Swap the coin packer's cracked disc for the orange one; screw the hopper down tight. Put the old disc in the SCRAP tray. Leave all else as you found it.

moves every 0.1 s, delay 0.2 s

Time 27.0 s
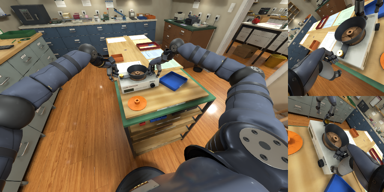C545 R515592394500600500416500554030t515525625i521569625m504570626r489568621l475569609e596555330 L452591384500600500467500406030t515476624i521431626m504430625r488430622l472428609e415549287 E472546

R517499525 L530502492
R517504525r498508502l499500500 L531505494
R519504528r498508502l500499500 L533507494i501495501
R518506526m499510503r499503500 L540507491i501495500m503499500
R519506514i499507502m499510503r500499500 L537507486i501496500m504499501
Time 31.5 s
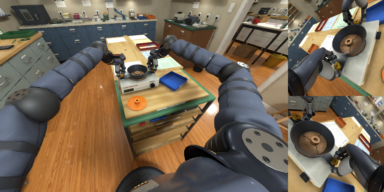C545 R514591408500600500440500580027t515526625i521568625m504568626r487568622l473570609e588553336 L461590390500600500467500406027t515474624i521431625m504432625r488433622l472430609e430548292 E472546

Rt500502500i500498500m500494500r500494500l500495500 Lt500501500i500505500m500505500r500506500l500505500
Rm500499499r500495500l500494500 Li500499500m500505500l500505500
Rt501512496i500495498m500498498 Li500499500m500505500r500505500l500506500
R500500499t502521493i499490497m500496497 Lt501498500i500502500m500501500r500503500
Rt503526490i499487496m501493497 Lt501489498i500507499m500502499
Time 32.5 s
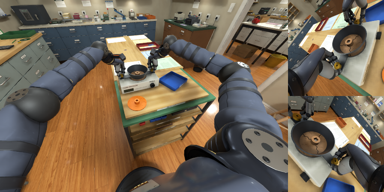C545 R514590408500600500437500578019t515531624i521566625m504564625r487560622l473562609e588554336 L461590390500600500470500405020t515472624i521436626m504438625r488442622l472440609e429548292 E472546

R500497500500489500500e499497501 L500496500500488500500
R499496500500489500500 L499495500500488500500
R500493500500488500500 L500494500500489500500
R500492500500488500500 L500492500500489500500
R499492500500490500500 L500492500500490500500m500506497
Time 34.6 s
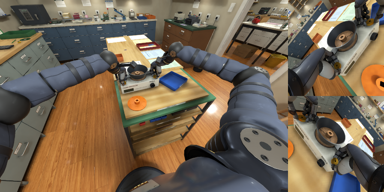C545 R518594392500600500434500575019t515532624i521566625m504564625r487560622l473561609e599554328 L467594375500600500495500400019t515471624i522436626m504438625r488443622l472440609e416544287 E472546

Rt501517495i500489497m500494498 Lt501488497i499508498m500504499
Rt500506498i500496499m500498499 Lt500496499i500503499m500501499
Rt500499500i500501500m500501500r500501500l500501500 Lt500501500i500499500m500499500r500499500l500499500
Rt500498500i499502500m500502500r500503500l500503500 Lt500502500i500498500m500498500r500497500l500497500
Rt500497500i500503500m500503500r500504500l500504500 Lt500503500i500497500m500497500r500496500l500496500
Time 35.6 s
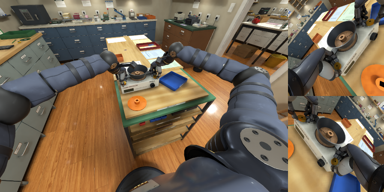C545 R518594392500600500434500575030t515526624i521572626m504570626r487566622l473568609e599554328 L467594375500600500495500400031t514476624i522430626m504431626r488433622l472431609e416544287 E472546

R500499500 L500498500
R500494500 L500486500
R500488500 L502472500502501500500i500502500
R501481502 L509469500507503500500
R502477505 L517475500512506500500
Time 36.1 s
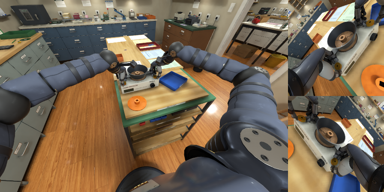C545 R518593392500600500434500575030t514525624i521570626m504570626r487571622l473572609e599554328 L467590375500600500495500400032t515476624i521428626m504430626r488430622l472428609e416541286 E472546

R505478512500499500500e496492504 L522486501515507501500e496494497
R508481519500498500500 L524496501516508501500e497497498
R511484523500498500500 L525500501516508500500
R511487524500498500500 L524500501517508500500
R510488521 L524500501517508500500
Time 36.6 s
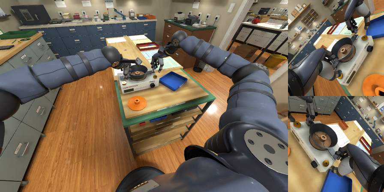C545 R522581400500600500433500574030t514525624i521570626m504570626r487571622l473572609e596551331 L479581377500596528481527406031t515476624i521430626m504430626r488430622l472428609e414539286 E472546

R508490518500499500500 L523501501516508500500
R506493513501498500500 L519500500513506500500
R504496509 L513500500509504500500
R502497504 L507500500505503500500
hold
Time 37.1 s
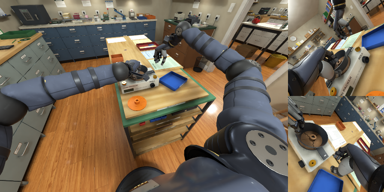C545 R526577409500600500430500572030t514525624i521570626m504570626r487571622l473572609e592550333 L489581378504586550471549418031t515476624i521430626m504430626r488430622l472428609e414546287 E472546

hold
R500500500
L500502501
L500509506
L501517510e506522504
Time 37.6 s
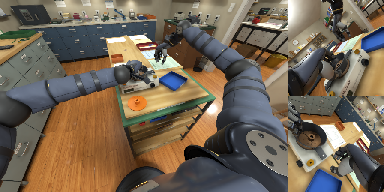C545 R526576410500600500431500572030t514525624i521570626m504570626r487571622l473572609e592550334 L491581379505585553469552420031t515476624i521430626m504430626r488430622l472428609e414547287 E472546

L501519511
L501517510
L500510506
hold
hold
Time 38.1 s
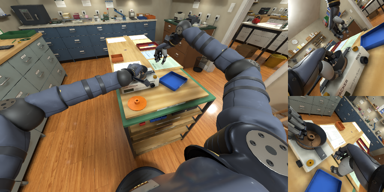C545 R526576410500600500431500572030t514525624i521570626m504570626r487571622l473572609e592550333 L491589383505585552469551420031t515476624i521430626m504430626r488430622l472428609e418555288 E472546

hold
Rt501496500i500504500m500503500r500503500l500504500 L500500500t500496500i500505500m500505500r500505500l500504500
Rt501492500i500508500m500507500r500507500l500508500 Lt500495500m500506500l500505500
Li500506500m500506500r500505500l500505500
Lt500496500i500506500m500506500r500505500l500506500
Lt500496500i500506500m500506500r500505500l500506500
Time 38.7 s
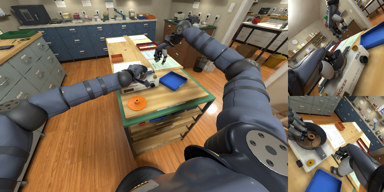C545 R526576410500600500431500572041t515519624i521575626m504575626r487576622l473578609e592550334 L491589384505585553469552420023t515472624i521435626m504435626r488434622l472432609e418555288 E472546

Lt500496500i500506500m500506500r500506500l500506500
Lt499496500i500506499m500506499r500506500l500506500
Lt499496500i500507499m500506499r500506500l500506500
Lt500496500i500502500m500506500r500506500l500506500
Lt500499500m500502500r500506500l501506500
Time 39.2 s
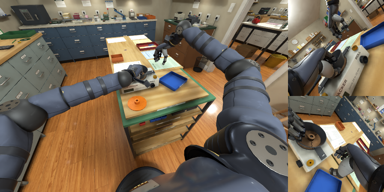C545 R526576410500600500431500572045t515517624i521577626m504577626r487578622l473580609e592550334 L491589384505585553469552420008t515467624i521443626m504444625r488443622l472441609e418555288 E472546

Lt502481493i499510496m501503498
Lt504467484i499519491m501506495
L500498500t503476489i499515493m500504497
L502493500t501477489i497517492m500502499
L503486499t499473486i495520490m500502499
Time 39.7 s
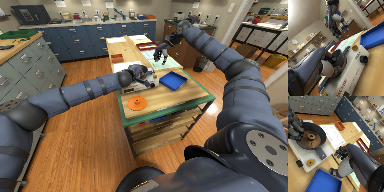C545 R526576410500600500431500572045t515517624i521577626m504577626r487578622l473580609e592550334 L490589384505585553470552420000t519461623i525444626m504452622r488450622l473448610e418555288 E472546

L503481499t501470484i497523489m501505498
L502476498t502467481i498525487m501507496
L497466498t502465478i498527485m501509494
L491458495t502463476i498529484m500510494l500502499e492471495
L475469488t502462476i497530484m498513493r500502500l501504498e477477488
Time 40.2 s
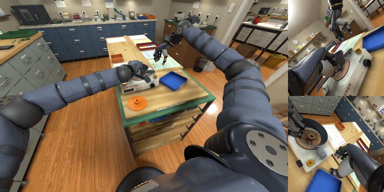C545 R526576410500600500431500572045t515517624i521577626m504577626r487578622l473580609e592550333 L491578383505585553469551420000t518458622i521445625m507450623r488450622l473447610e417548288 E472546

L460485480e462488480
L451496476e455496474
R497499499 L450500475
R489501496 L451501475
R479502494500501500500 L452501475
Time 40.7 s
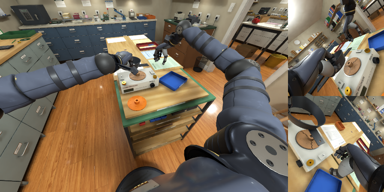C545 R526576409500600500431500572045t515517624i521578626m504577626r487578622l473580609e592550334 L471569373505585553469552420000t519458622i521446625m506451623r488452622l474450608e398542277 E472546

R467504491500502500500e489496507 L451501476t500462475m499512492l501501500e464497463
R458504488500502500500 L453501477
R454504487500502500500 L462500481
R455505487 L474501487
R457505488500501500500 L487500494t500462476
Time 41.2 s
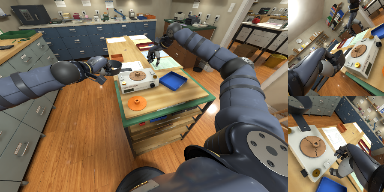C545 R510578405500600500432500574046t515517624i521578626m504577626r487578622l473580609e584549338 L448570362505585553469552420000t518458622i521446625m505451623r488452622l474449609e380542258 E472546

R460504489500502500500
R469503491
R480502494 Lt499462476m500513491
R490501497
R496500499
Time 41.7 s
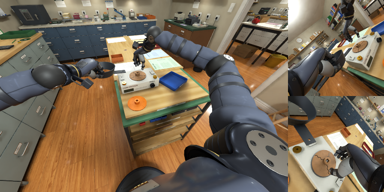C545 R489580399500600500434500575046t515517624i521578626m504577626r487578622l473580609e573549343 L443570359505585553469551420000t518458622i521446625m505451623r488452622l474449609e378542255 E472546

R499500499
Lt498463477
hold
hold
R500508500e502498499
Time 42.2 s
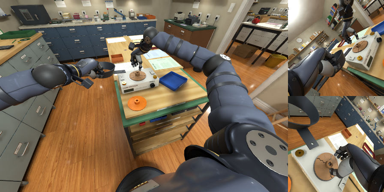C545 R487581399500600500434500575046t515517624i521578626m504577626r487578622l473580609e572549343 L443570359505585553469551420000t518459622i521446625m505452623r488452622l474449609e378542255 E472546

R500516500e503502499
R500519499
R500519499 Lt497463477m500514491
R500518499
R500515500 L500500499
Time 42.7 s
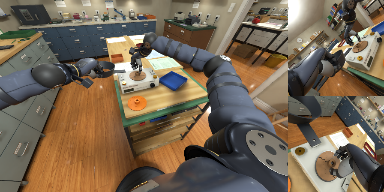C545 R487589398500600500434500575046t515517624i521578626m504577626r487578622l473580609e573551343 L443569359505585553469551420000t518459622i521446625m505452623r488452622l474449609e378542255 E472546

R500509500
hold
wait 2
Lt496463477m501514490
Rt500505500i500495500m500494500r500494500l500495500
hold
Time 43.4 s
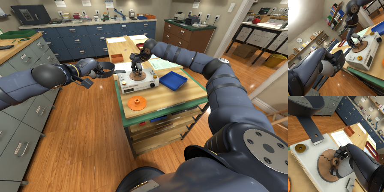C545 R487592398500600500434500575045t515517624i521577626m504577626r487578622l473580609e574553342 L443569359505585553469551420000t518459622i521446625m504452623r488452622l474449609e378542255 E472546

Rt500505500i500494500m500494500r500494500l500495500
Rt500504500i500494500m500494500r500494500l499495500 Li498528484m502515489
Ri500494500m500494500r500494500l499495500
Rt499503500i500494500m500494500r500494500l500495500
Rt499503500i500494500m500499499r500494500l500495500
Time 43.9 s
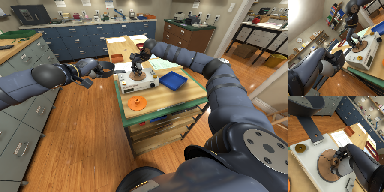C545 R487592398500600500434500575029t516524624i521568626m504568626r487568622l472571609e574553342 L443569359505585553469551420000t517459622i520446625m504452622r488452622l474449609e378542255 E472546

Rt500501500i500499499r500494500l500495500
Rt501509498i500494498m501495498l500493500
Rt502518495i499490497m501492498
R501496499t502519495i499489497
R500488499i499489497m500492498r500499500
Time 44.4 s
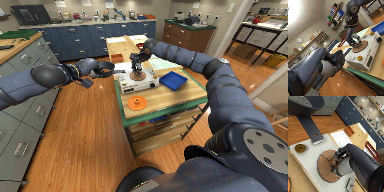C545 R487592398500600500434500575025t515526624i521566625m504566625r487560622l472562609e574553342 L443569359505585553469551420000t517459622i520446625m504452622r488452622l474449609e378542255 E472546

R501478499t501519494i499488496m500491497
R503471499t501517495i499488497
R515475501500501500500 Lt497463477m502516488l500501499
R533485503500503500500t501519494
R548494504500504500500t502522493i500487496m501491497
